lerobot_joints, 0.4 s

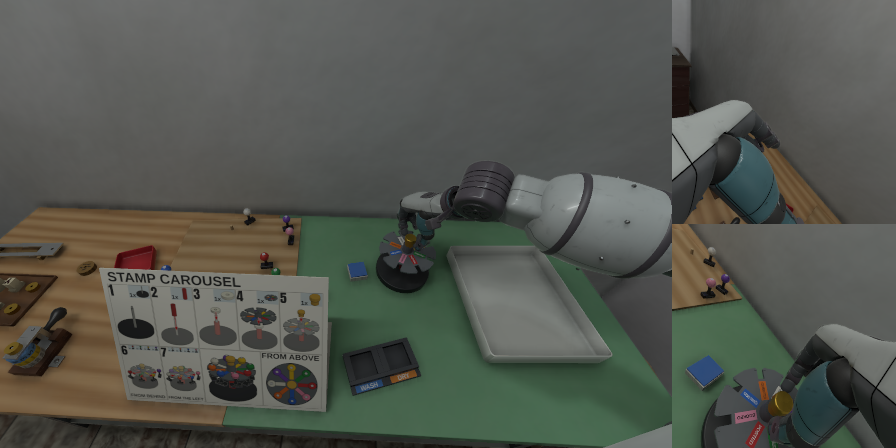R joints 56 72 -49 125 48 -61 42, 600 -316 152, 0 -2 -100, 98 21 -1, 20, tips 21 30 153, 22 87 155, 9 54 92. L joints 29 61 42 127 70 -94 82, 536 504 559, 54 -55 -64, -69 -72 5, 83, tips 21 14 152, 22 -126 154, 8 -54 93. Torso joints 505. Base. Head -13 45. Camera 177 -18 677, 69 -16 -71, -22 -97 0
{"right_j1.pos": 56.0, "right_j2.pos": 72.4, "right_j3.pos": -49.0, "right_j4.pos": 125.4, "right_j5.pos": 47.9, "right_j6.pos": -61.0, "right_j7.pos": 41.8, "right_grip.pos": 17, "right_thumb_x.pos": 20.9, "right_thumb_y.pos": 30.0, "right_thumb_z.pos": 153.1, "right_index_x.pos": 22.3, "right_index_y.pos": 86.8, "right_index_z.pos": 154.8, "right_middle_x.pos": 8.9, "right_middle_y.pos": 53.8, "right_middle_z.pos": 92.3, "left_j1.pos": 29.5, "left_j2.pos": 61.4, "left_j3.pos": 41.8, "left_j4.pos": 127.4, "left_j5.pos": 69.8, "left_j6.pos": -94.1, "left_j7.pos": 81.8, "left_grip.pos": 70, "left_thumb_x.pos": 21.4, "left_thumb_y.pos": 13.7, "left_thumb_z.pos": 151.9, "left_index_x.pos": 21.8, "left_index_y.pos": -125.5, "left_index_z.pos": 154.1, "left_middle_x.pos": 8.2, "left_middle_y.pos": -54.2, "left_middle_z.pos": 93.5, "t1.pos": 505.1, "forward.pos": 0.0, "left.pos": 0.0, "turn_left.pos": 0.0, "pan.pos": -12.9, "tilt.pos": 45.0}

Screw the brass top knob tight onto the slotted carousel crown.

{"right_j1.pos": 61.5, "right_j2.pos": 74.3, "right_j3.pos": -53.2, "right_j4.pos": 117.1, "right_j5.pos": 79.1, "right_j6.pos": -49.7, "right_j7.pos": -7.4, "right_grip.pos": 17, "right_thumb_x.pos": 20.8, "right_thumb_y.pos": 30.1, "right_thumb_z.pos": 153.1, "right_index_x.pos": 22.2, "right_index_y.pos": 86.7, "right_index_z.pos": 154.9, "right_middle_x.pos": 8.9, "right_middle_y.pos": 53.9, "right_middle_z.pos": 92.6, "left_j1.pos": 29.5, "left_j2.pos": 61.5, "left_j3.pos": 41.8, "left_j4.pos": 127.3, "left_j5.pos": 69.8, "left_j6.pos": -94.1, "left_j7.pos": 81.8, "left_grip.pos": 70, "left_thumb_x.pos": 21.3, "left_thumb_y.pos": 13.5, "left_thumb_z.pos": 151.9, "left_index_x.pos": 21.6, "left_index_y.pos": -129.5, "left_index_z.pos": 152.5, "left_middle_x.pos": 8.2, "left_middle_y.pos": -54.2, "left_middle_z.pos": 93.3, "t1.pos": 504.7, "forward.pos": 0.1, "left.pos": 0.1, "turn_left.pos": 0.0, "pan.pos": -12.9, "tilt.pos": 45.0}
